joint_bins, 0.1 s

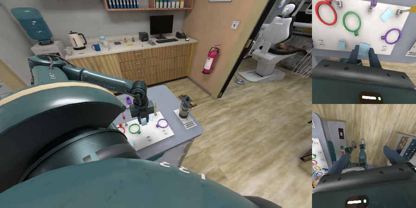R joints 133 56 -105 118 -59 98 -119, 351 -224 409, 0 0 -100, 0 -100 0, 110. L joints 80 93 -103 134 -106 73 107, 276 357 132, 0 0 -100, 89 -45 0, 30. Torso joints 483. Base. Head 46 44. Camera 86 59 595, 50 52 -69, 72 -69 0

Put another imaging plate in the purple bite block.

128 128 128 128 128 128 128 255 129 133 134 115 136 131 111 60 128 128 128 128 128 128
